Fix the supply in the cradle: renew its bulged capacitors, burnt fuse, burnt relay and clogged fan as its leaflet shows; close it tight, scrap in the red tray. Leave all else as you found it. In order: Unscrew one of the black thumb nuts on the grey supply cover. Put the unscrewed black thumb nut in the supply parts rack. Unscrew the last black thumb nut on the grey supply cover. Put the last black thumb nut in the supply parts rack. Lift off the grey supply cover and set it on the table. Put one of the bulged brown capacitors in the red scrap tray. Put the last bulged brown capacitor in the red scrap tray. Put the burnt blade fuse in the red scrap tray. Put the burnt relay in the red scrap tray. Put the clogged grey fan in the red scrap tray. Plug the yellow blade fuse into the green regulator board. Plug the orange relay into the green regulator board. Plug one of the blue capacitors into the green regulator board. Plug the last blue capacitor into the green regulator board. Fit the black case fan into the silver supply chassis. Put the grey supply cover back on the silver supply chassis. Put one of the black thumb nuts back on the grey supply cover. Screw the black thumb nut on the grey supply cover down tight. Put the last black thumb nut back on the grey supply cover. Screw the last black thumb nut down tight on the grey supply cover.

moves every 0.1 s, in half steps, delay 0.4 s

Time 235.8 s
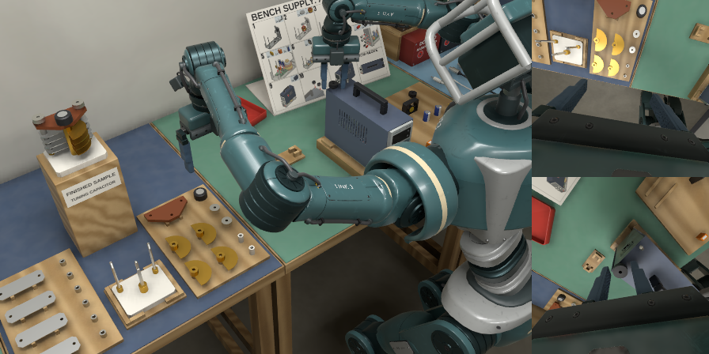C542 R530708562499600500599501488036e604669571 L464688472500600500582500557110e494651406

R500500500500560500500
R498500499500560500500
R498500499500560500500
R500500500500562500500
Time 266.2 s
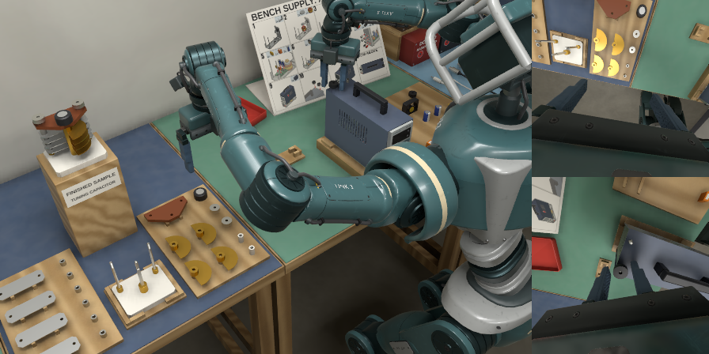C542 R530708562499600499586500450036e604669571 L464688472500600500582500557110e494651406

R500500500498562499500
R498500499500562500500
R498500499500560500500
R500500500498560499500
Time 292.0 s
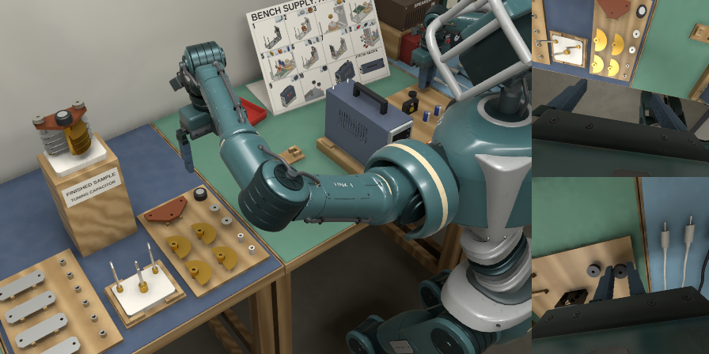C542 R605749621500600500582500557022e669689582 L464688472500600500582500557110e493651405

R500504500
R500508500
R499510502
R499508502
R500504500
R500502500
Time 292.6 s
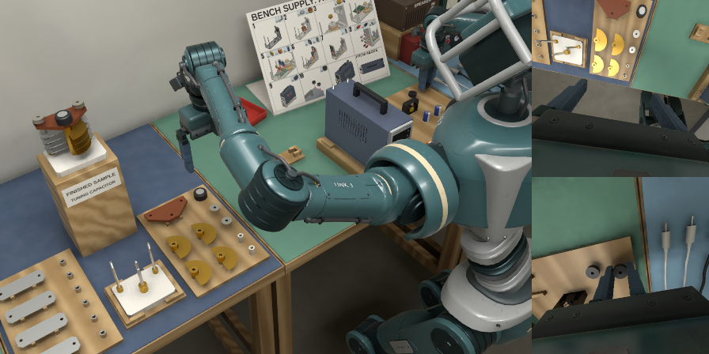C542 R605750621500600500582500557022e669689582 L464688472500600500582500557110e493651405

R500504500
R499504502
R499504502
hold
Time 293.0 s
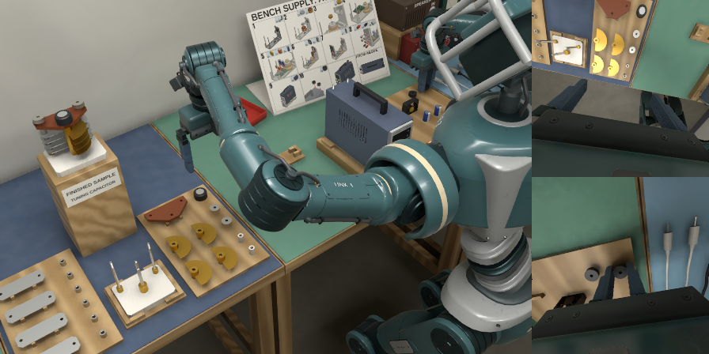C542 R605751621500600500582500557022e669690582 L464688472500600500582500557110e493651405

R500502500
R500504500
hold
R500504500
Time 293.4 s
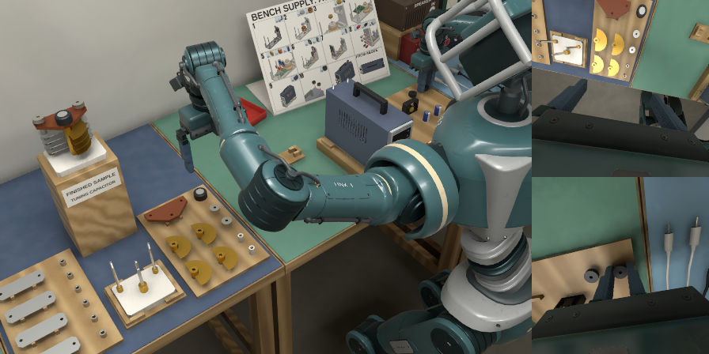C542 R605752621500600500582500557022e668690582 L464688472500600500582500557110e493651405

hold
R500500500
hold
hold
hold
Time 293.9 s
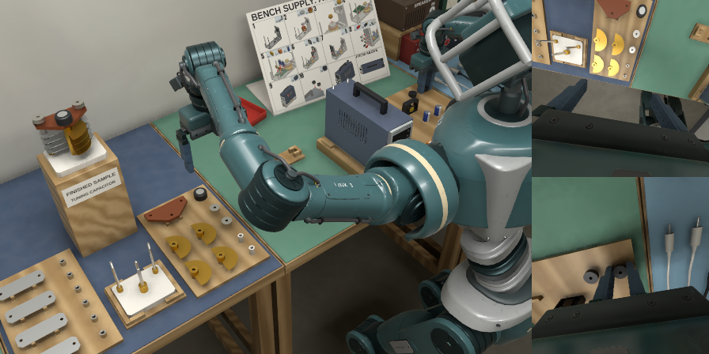C542 R605753621500600500582500557022e668690582 L464688472500600500582500557110e493651405

hold
hold
R500500500500500500514
R500500500500500500513
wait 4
R500492500
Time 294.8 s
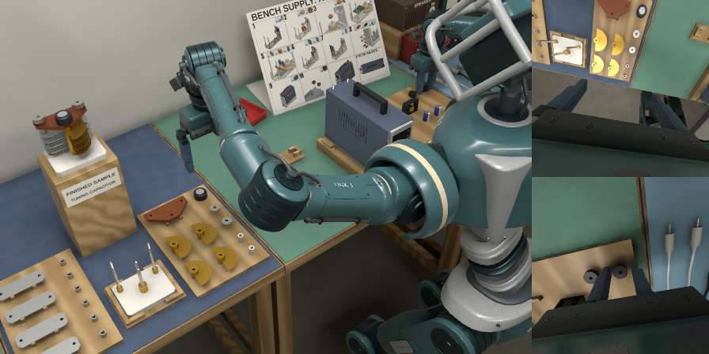C542 R605753621500600500582500557035e668690582 L464688472500600500582500557110e493651405

R502484501
R500474500
R499466497499502502500
R496460485
R494456474
R490460472
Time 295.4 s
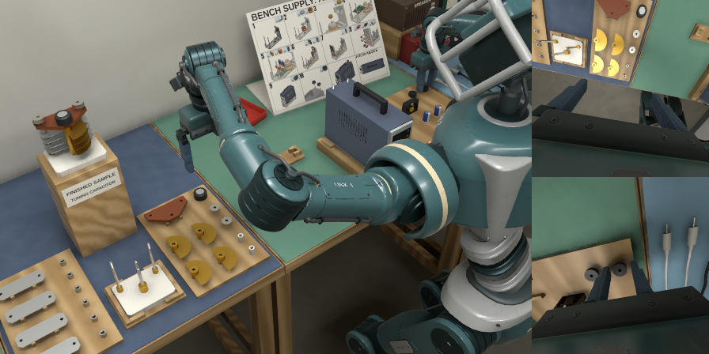C542 R605749622500600500582500557035e669689582 L464688472500600500582500557110e493651405

R490468476
R494478481
R497486486
R498494492
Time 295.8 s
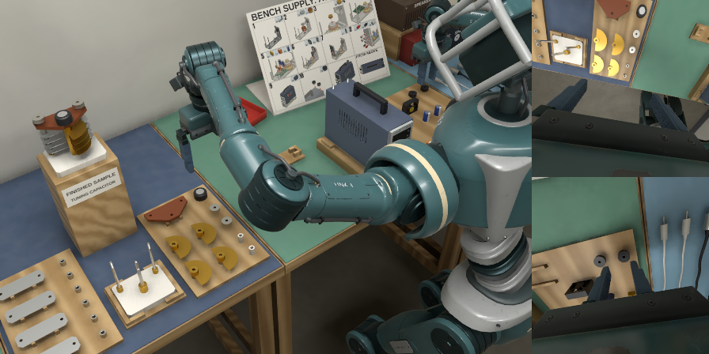C542 R604740617500600500583500556035e670686581 L464688472500600500582500557110e493651405

hold
R500500500
hold
hold
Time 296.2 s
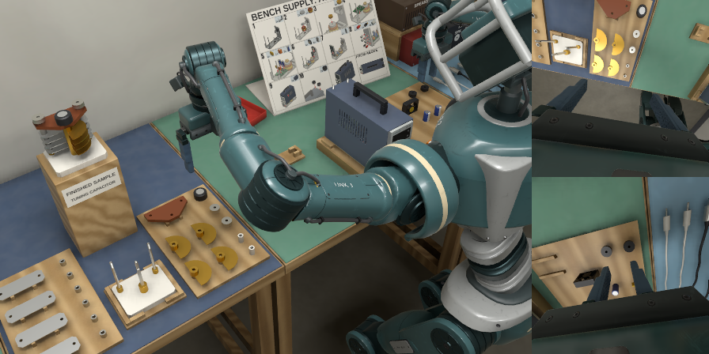C542 R603737614500600500582500557035e671685581 L464688472500600500582500557110e493651405

hold
L500502500504498498500
L500502500508498496500
L502504501511496495500
L503506502513496495500e499520484
L504506505516496491500
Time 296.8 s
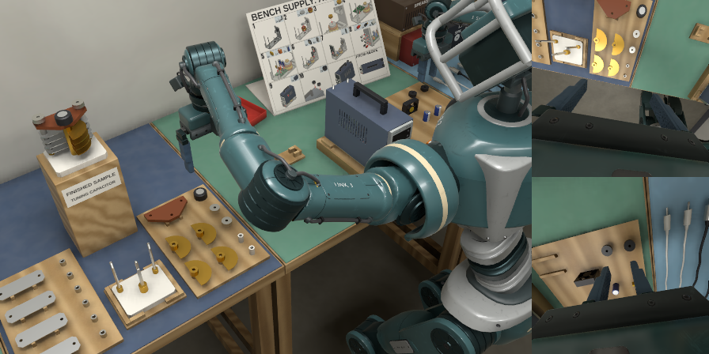C542 R603737614500600500583501556035e671685581 L464688472500600501582499558110e493651405

L504506508520494489500
L505508513524494487500e492544480
L509506518527496485500
L515504525529496483500e489554488
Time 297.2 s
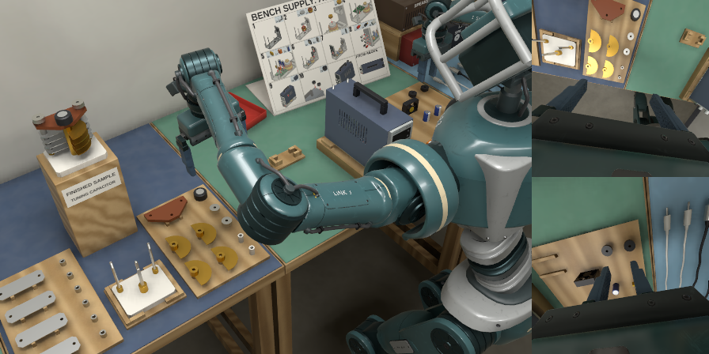C542 R603737614500600500583501557035e671685581 L465689473505599511580489559110e493656402

L516504533530498482500
L520498541531500480500
L526492547534502479500
L532486556534506479500e477564518
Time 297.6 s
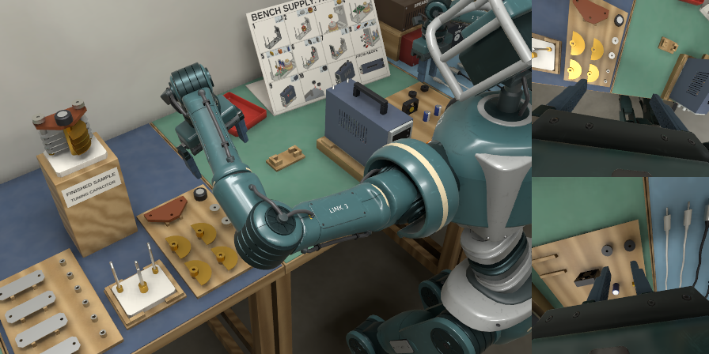C542 R603737614500600500582501557035e671685581 L467690477515594531575469558110e490667398

L539478563533510477500e473564532
L545468568531512476500e472560544
L555458572530516477500e470552554
L565448574531520480500e470540564
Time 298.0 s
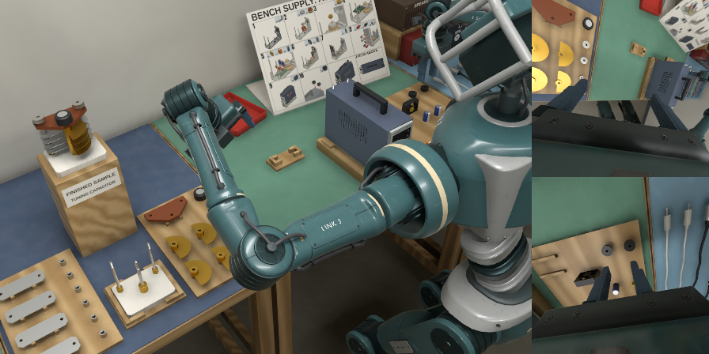C542 R603737614500600500583501557035e671685581 L472688487530580552569444546110e486681400

L575440571528524481500e472532573
L584436568523526482500e472520583
L587450567511524484500e475506589
L588480570490522486500e478496602
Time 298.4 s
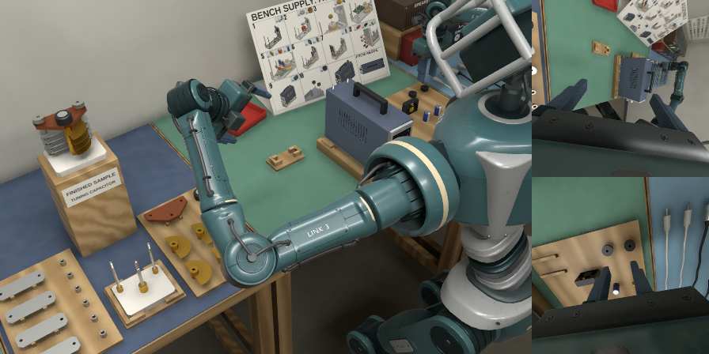C542 R603737614500600500582500557035e671684581 L485680503549559564562425522110e479693412

L590506574472522491500e485482613
L595518573466520501500e494468615
L598522565463516508500e503456609
L598524555461512517500e512444603
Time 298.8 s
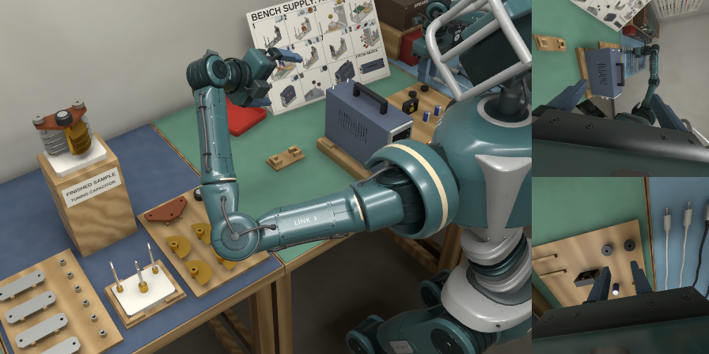C542 R603737614500600500583500557035e671685581 L503670518567548556554416507110e474695433

Re499500502 L595526546464508524500e522436595
L587530536467504531500e530430584
L574532530469500534500e538428575
L563528524474496538500e542424566
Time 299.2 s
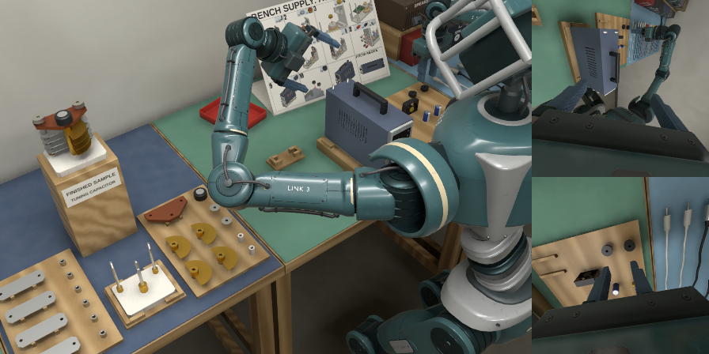C542 R603737614500600500583500556035e671683581 L525674533570565531561424523110e474685458

L552530519478492538500e546428553
L539528515481490538500e549430546
L528526512484490537500e550438537
L519522511489490536500e547442530
